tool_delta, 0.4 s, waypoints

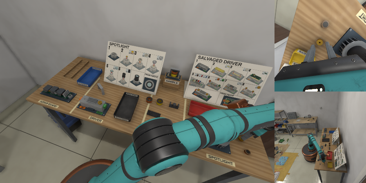R 586 619 280, 0 100 0, -90 0 -44, 35. Base. Camera 674, 2 73 69, 100 -2 0

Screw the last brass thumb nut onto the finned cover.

R498498534500500500500 B500500500
